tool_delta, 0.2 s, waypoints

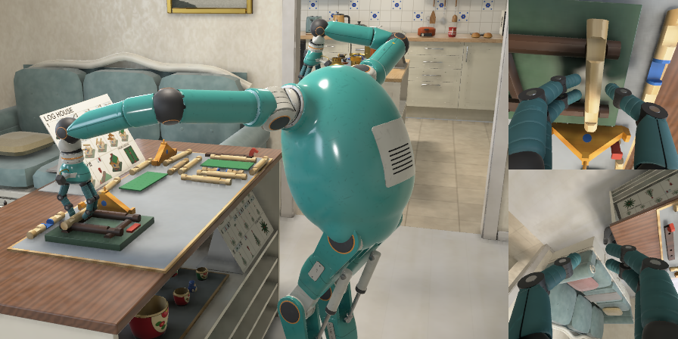R 218 384 2351, -13 95 27, -67 12 -73, 32, tips 0 -25 145, 12 24 147, -12 24 147. L -497 606 1533, 3 100 -2, -96 3 28, 31, tips 0 25 146, 12 -24 147, -12 -23 147. Base. Camera 669, 0 30 95, 100 1 0

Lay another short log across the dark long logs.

R500501499500500500499t500500500i500500500m500500500 L500499451499500500501t500500500i500500500m500501500 B499500500
